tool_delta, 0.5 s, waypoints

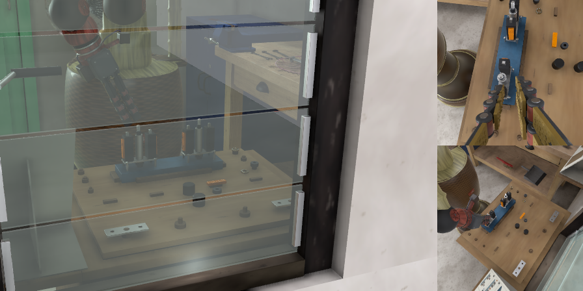R -208 409 1328, 38 89 26, 56 1 -83, 18. Base. Camera 596, 1 34 94, 100 -2 0

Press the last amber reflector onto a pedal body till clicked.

R579614649511454461500 B500500500
